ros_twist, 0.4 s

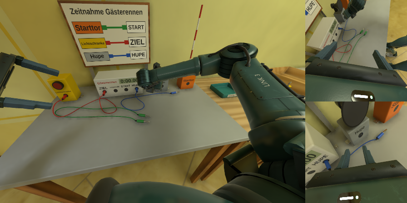R 599 -247 83, 61 -49 -62, -64 -77 -1, 38. L 456 145 245, 18 -78 -61, -92 9 -38, 110. Base. Camera 109 -32 396, 72 -29 -62, -38 -93 0

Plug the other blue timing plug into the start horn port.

right_twist: {linear: {x: -0.028, y: -0.155, z: -0.062}, angular: {x: -0.01, y: 0.00, z: -0.71}}
right_gripper: {position: 0.038}
left_twist: {linear: {x: 0.000, y: 0.000, z: 0.000}, angular: {x: 0.00, y: 0.00, z: 0.00}}
left_gripper: {position: 0.110}
cmd_vel: {linear: {x: 0.000, y: 0.000}, angular: {z: 0.000}}
